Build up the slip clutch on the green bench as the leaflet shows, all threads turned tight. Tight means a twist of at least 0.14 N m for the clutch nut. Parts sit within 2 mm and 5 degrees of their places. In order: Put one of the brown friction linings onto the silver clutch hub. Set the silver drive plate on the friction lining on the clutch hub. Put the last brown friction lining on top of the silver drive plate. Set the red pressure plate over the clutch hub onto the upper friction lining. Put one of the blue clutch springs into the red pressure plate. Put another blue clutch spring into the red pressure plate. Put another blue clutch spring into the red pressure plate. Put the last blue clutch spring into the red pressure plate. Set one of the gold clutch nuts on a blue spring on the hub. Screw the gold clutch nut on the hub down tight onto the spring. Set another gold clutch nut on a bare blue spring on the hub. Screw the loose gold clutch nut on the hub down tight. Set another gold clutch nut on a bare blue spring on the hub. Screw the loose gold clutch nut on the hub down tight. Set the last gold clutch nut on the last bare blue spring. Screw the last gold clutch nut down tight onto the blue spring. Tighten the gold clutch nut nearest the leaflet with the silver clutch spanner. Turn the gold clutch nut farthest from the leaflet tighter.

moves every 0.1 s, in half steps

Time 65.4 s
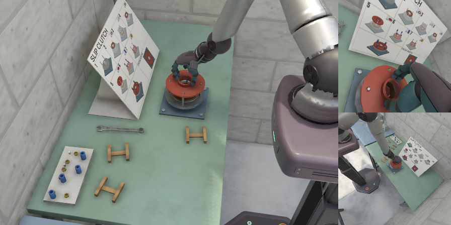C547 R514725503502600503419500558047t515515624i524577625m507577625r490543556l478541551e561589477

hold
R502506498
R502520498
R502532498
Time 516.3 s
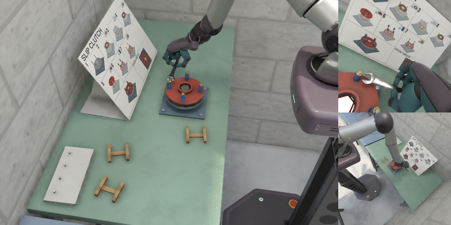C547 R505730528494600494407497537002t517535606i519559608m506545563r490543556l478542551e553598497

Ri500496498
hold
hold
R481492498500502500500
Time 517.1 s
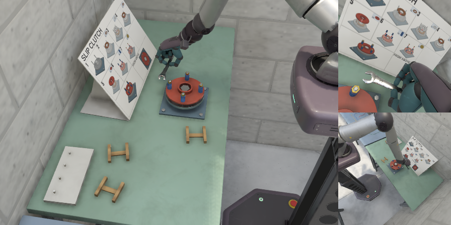C547 R498728527494600494408497540002t517535606i518559608m506545563r490543556l478542551e550597494

R450488453503516501500
R458492442503520501500
R466494434502524499500
R475496430502524499500
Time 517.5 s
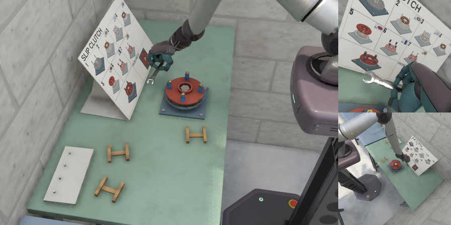C547 R488726518493600496413496550002t517535606i518559608m506545563r490543556l478542551e540596481

R480496428503522501500
R482498427503520501500
R480498428503520501500
R480500428502520499500
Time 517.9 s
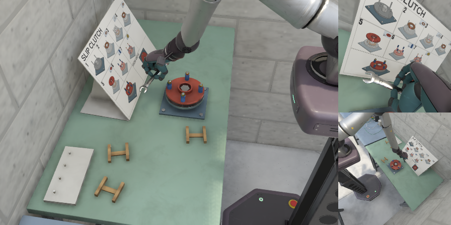C547 R484726505493600498420496560002t517535606i518559608m506545563r490543556l478542551e531596462

R480500428502520499500
R480502428503520501500
R478504429503522501500
R476506434502526499500
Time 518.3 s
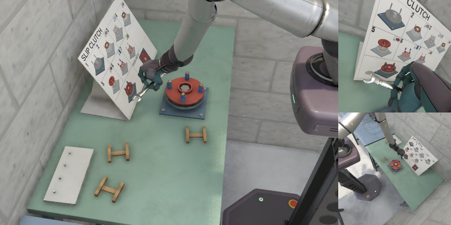C547 R481727495493600500427495568002t517535606i518559608m506545563r490543556l478542551e526598441

R477508440502530499500
R478508446502532499500
R478510451502532499500
R479510455500534500500t502506496i501497499
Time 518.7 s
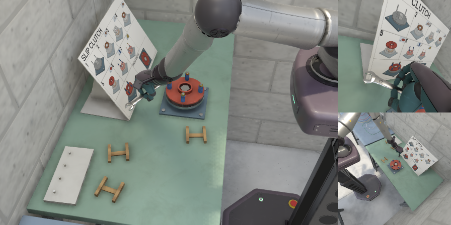C547 R477728484494600502442495581002t517535606i518559608m506545563r490543556l478542551e526607419

R477512455500534500500
R478512457500534500500
R476514458502534499500
R477514460502534499500e527590424
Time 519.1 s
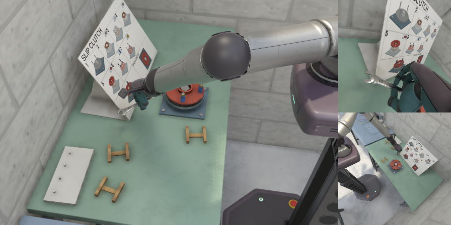C547 R473731477494600503458495590001t518536605i519559609m506545563r490543556l478542551e529621400

R476514462502534499500
R477514464500536500500
R479514468500536500500
R480514472500534500500
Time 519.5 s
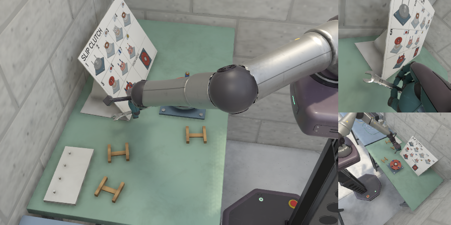C547 R468734469495600504480495598001t518536605i519559609m506545563r490543556l478542551e533634391

R482514475502534499500
R480518476500532500500
R476524476500528500500
R470532477500524500500
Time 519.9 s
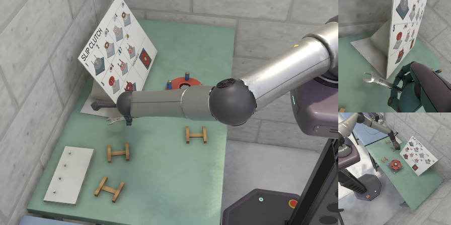C547 R464737465496600506499494600001t518536605i519559609m506545563r490543556l478542551e533642392

R465540481499518498500
R466542487499514498500
R469540494499512498500
R476532500500510500500
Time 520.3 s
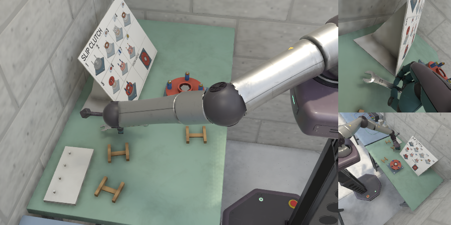C547 R459743462498600506508494600001t518536605i519559609m506545563r490543556l478542551e531651400

R483524501
R492514502498504501500
hold
R501500502t500505498i500495498
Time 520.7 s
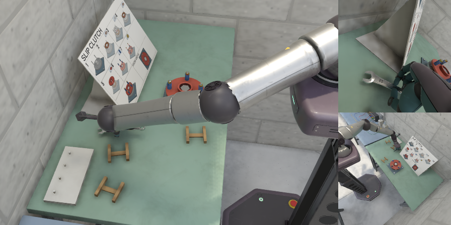C547 R456747462498600506512494599001t518536605i519559609m506545563r490543556l478542551e529655405

hold
hold
hold
hold
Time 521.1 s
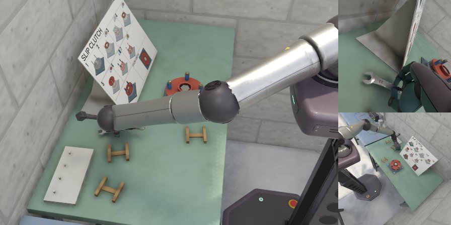C547 R455748462498600506512495599001t517535606i518559609m506545563r490543556l478542551e529655405

R502498504t502504498
Ri501496498l500500501
R504498505t501504498m500500501r500500501
R503498503l500499501
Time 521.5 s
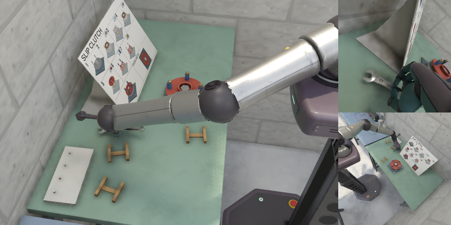C547 R455748462498600506512495599002t518535606i518559609m506545563r490543556l478542551e529655405

hold
hold
Rm500499501
hold
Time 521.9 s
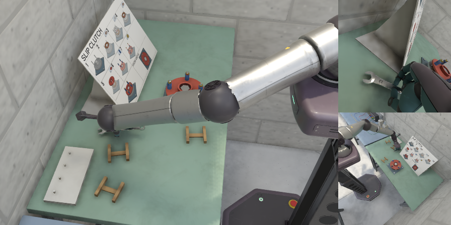C547 R455748462498600506512495599002t518535606i518559609m506545564r490543557l478541552e529655405

R503502501
R503506501
R503510503
R503512503
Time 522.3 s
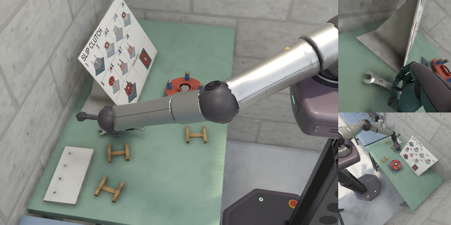C547 R455748462498600506512495599001t518535606i518559609m506544565r490543557l478541552e529656406

R503514501
R503514501
R503512501
R503510501
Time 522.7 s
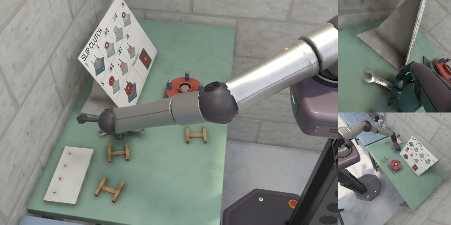C547 R456751462498600506512495599001t518535606i518559609m506544565r490543557l478541552e529658407

R503510501
R501508502
R502506504
hold
